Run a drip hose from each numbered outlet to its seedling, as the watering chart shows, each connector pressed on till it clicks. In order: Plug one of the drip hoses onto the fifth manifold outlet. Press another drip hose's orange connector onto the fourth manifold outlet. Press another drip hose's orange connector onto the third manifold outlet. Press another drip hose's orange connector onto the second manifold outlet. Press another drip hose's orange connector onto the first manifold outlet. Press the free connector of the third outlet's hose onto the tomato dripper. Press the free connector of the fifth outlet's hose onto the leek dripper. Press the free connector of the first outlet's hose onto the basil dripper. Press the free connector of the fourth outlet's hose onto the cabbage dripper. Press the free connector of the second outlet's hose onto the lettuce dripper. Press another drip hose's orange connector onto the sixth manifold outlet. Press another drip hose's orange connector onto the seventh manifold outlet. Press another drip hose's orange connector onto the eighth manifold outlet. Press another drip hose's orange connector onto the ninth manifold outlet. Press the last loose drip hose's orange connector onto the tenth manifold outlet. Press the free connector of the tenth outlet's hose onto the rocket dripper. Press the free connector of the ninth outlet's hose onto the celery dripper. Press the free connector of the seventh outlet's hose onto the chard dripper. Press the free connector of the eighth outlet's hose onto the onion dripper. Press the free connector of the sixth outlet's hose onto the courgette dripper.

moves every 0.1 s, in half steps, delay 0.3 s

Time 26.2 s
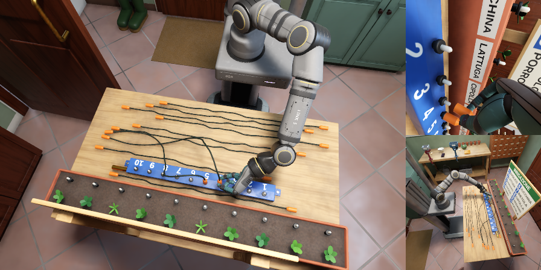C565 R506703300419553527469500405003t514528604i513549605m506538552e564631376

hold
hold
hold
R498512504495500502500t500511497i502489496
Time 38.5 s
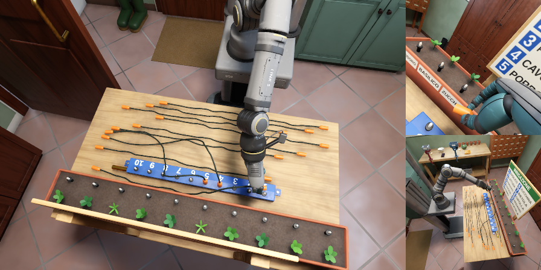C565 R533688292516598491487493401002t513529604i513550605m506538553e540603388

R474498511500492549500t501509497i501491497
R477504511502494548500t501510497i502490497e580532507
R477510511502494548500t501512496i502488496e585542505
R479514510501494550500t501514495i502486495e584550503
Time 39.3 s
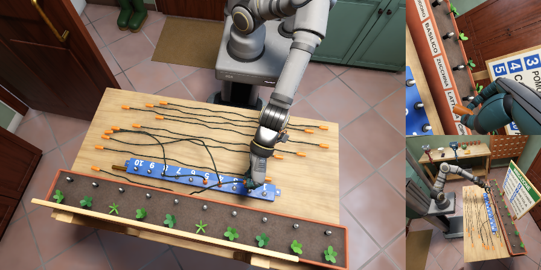C565 R523687296457590491502491400002t513529604i513550605m506538553e564609391

R485540508500494547500
R487554507500494547500
R490560506500494540500t501510497i501490497
R492546503500496527500t501509497i501491497
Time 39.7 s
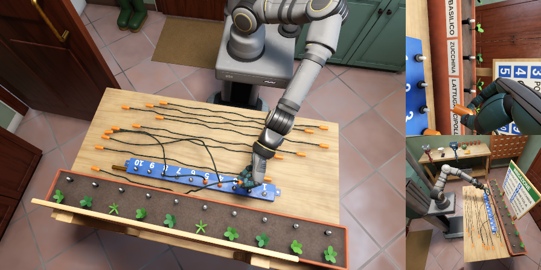C565 R520692297434574489509493401003t513529604i514550605m506538553e576620391

hold
hold
hold
hold
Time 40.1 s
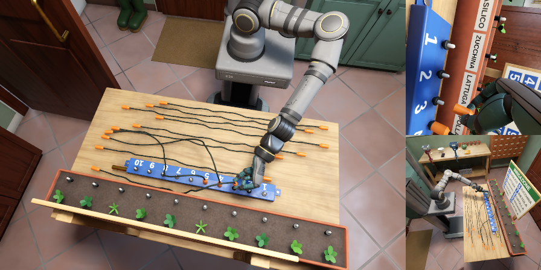C565 R518700298420559487513495401003t513529604i514551605m506538553e586640392

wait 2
R499502502499500502500
R502510501495500504500
R502518501491500509500
R502522501491500509500
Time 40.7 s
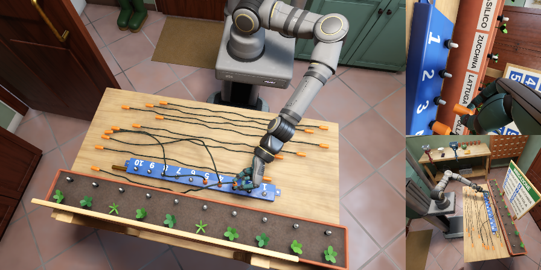C565 R518700298420558487513495401003t513529604i514550605m506538553e587642392

R500524500
R498522499
R497520501
R497512501
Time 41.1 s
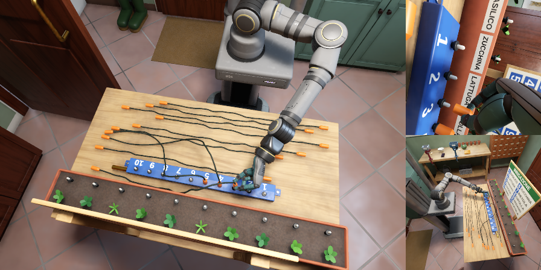C565 R518703298417554485513492401003t513529604i514550605m506538553e589649394

hold
Rt501510497i501489496
Rt502512496i502487495
Rt502514495i502485494
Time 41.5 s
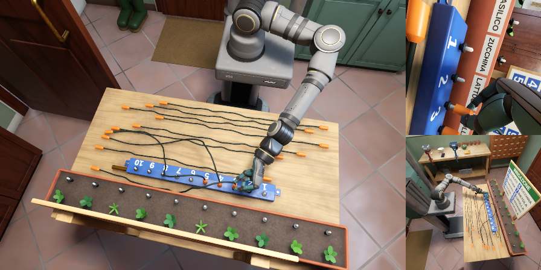C565 R518706298417553484513491401003t513529604i513551605m506538553e589654394

Rt502516494i503484493
Rt502518493i503482493
Rt503520492i504480492
R498504499t503523489i504477489
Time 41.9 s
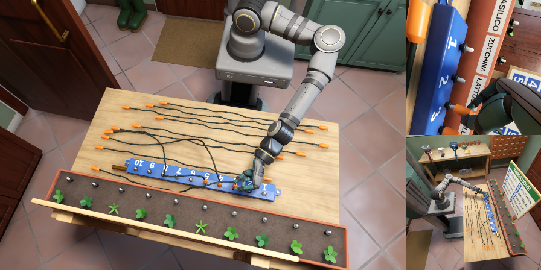C565 R518706298417553484513491401002t513529604i513550605m506538553e589654394

R499512502494498499500t504529485i506471484
R497522505489498499500t504529485
R498532508486500497500t505529485i506469483
R495536509488500496500
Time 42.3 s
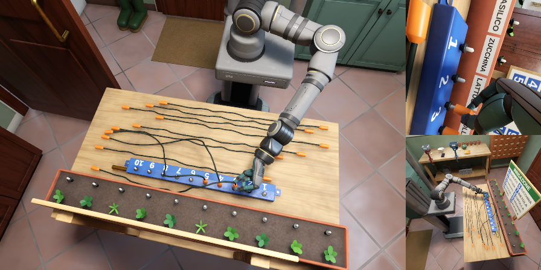C565 R518706298417553484513491401001t513530604i513550605m506538553e589654394

R495532506
hold
R496512500509502500500t508526486i507467481
R495502497515502501500
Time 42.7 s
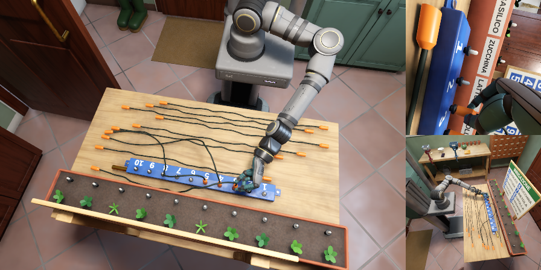C565 R519709298418552478514482403000t509532603i513552606m506538553e590658396

R495500497515502501500
hold
hold
hold
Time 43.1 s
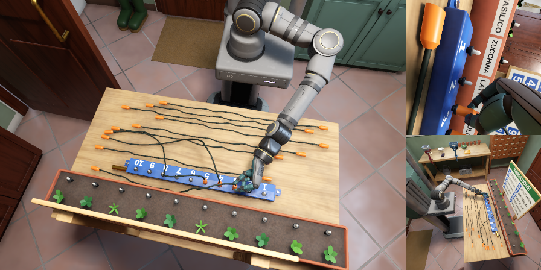C565 R519709298417553481514486402000t509533603i513552606m506538553e590658396

Rt506528485i507468482
Rt504522490i505475488
Rt501508497i501491497
R497504501t500499500i500501500
Rt501498500i500501500
Rt501498500i500501500
Rt501498500i500501500
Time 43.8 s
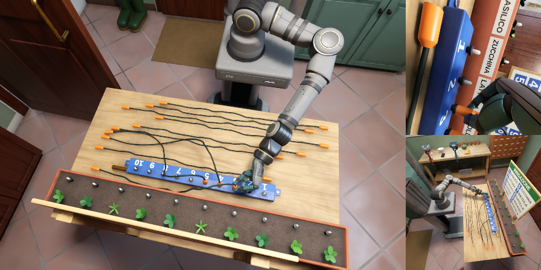C565 R519709298417553482514488402000t509532603i513552606m506538553e590657395

Rt501494500i500504499m500500501
Rt502487501i500510499m500500502
Ri500508499m500499506
Rt502491501i500505500m500500505
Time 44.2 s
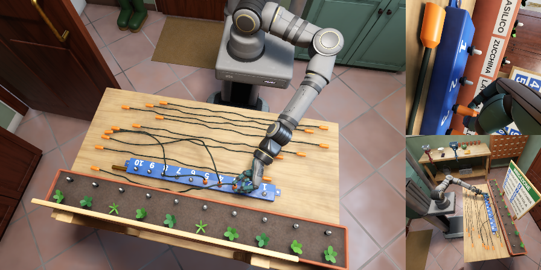C565 R518709298417553483513489402004t510529603i513555606m506538553e590657395

Rm500500505
Rm500500505
hold
hold
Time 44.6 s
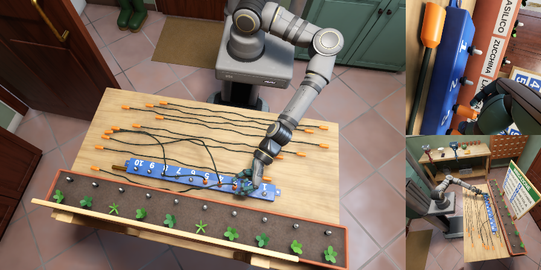C565 R518710298417553483513489402020t512518604i513563605m506537557e590657395

hold
R500498500
R504496502
R524482506498502495500
R546468510496504491500e523516543
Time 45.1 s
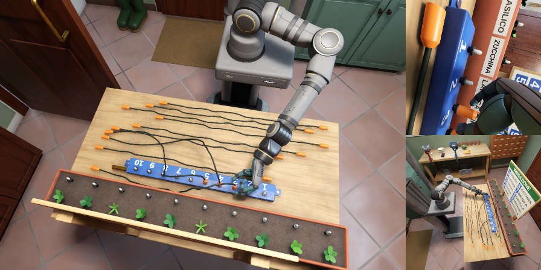C565 R518709298417553483513489402021t512516604i513563605m506537562e590657395

R562452516493508483500e525516551
R562446518490512475500
R552448517488516467500
R541454516486518461500
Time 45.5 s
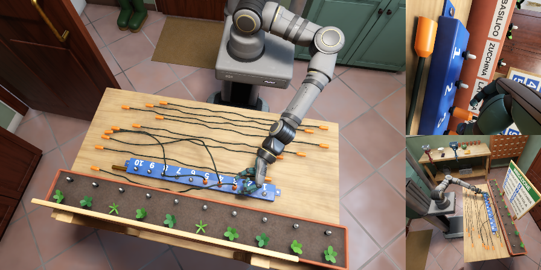C565 R522707299418555483512488402022t512516604i513563605m506537562e591658398

R528460516486520461500
R521466515486520461500
R517474515484520460500
R512478515485520459500
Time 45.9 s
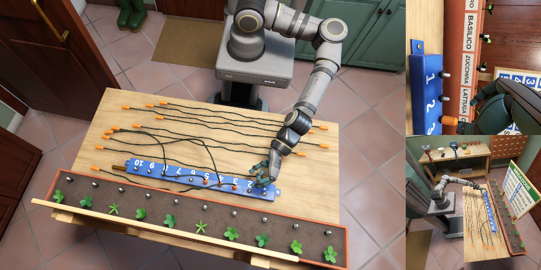C565 R532699302428567485501480402022t512516604i513563605m506537562e595657405

R510486516485520459500
R508490515486520461500
R505496516486518461500
R503500515486518461500
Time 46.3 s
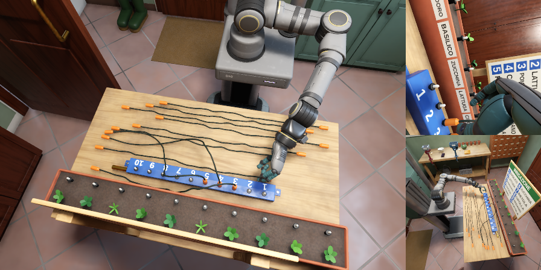C565 R537694305444581486484473405022t512516604i513563605m506537562e596651408

R503506517484518460500
R501510516484520460500
R500514518484520460500
R498514517484520460500
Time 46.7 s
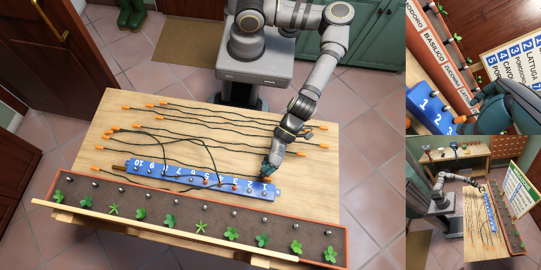C565 R539694308463591484467471410022t512516604i513563605m506537562e596645409

R498518517485520459500
R496520516487520460500
R496524516487518460500e484458492
R497528514486518461500e485466490
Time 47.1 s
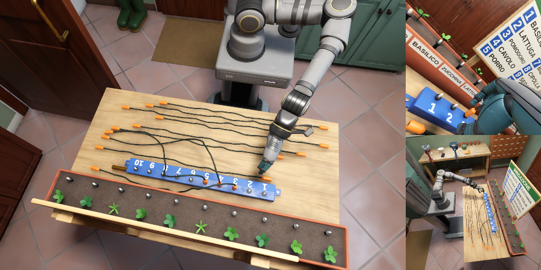C565 R540696310483596478450472418022t512516604i513563605m506537562e595639410

R495532513484518460500e488480487
R495534511484520460500e494498486
R495538509484520460500e498510486
R495542509486520461500e497520480
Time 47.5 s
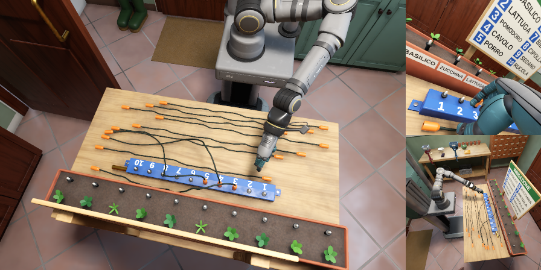C565 R540700313503596471435480427022t512516604i513563605m506537562e593633409

R495548506484520460500e499522479
R495548504486518461500e497524476
R495534502490512472500e497518480
hold
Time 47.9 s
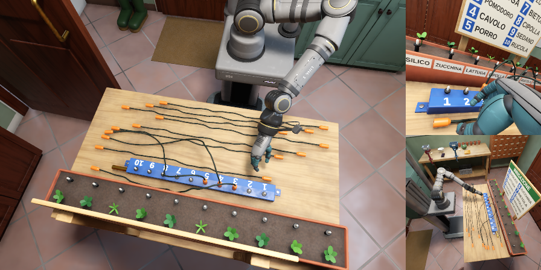C565 R541706314521590461423490437022t512516604i513563605m506537562e592634406

hold
hold
hold
R517506484500508500500e490480493
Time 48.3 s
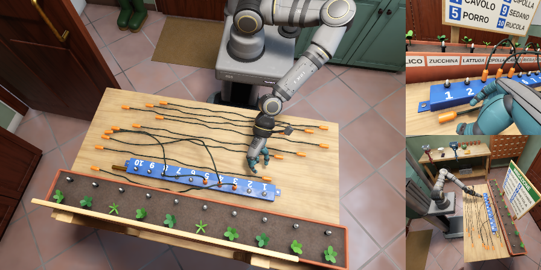C565 R541712315532582453418500443022t512516604i513563605m506537562e592637403

R533514470500514500500e484468487
R541526463500518500500e484474483
R537532467500514500500
R524534479500504500500
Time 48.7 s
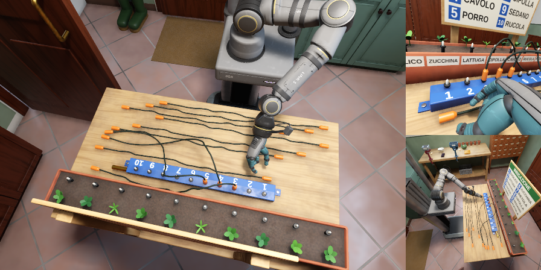C565 R541713314532582452417500444022t512516604i513563605m506537562e592636403

R510530489500490500500
R498520499500476500500
R493510505500464500500
R490502511500458500500e501534489
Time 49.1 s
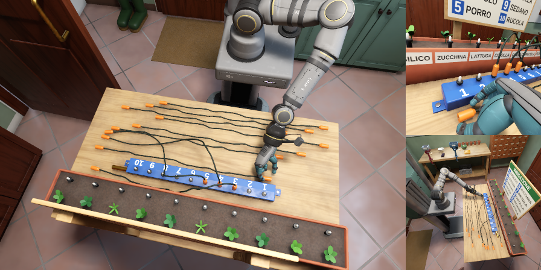C565 R548718308528582450413500451022t512516604i513563605m506537562e590634400

R487500512500456500500e500534487
R489498512501456498500e493534478
R490498511501456498500e490532475
R490498511501454498500
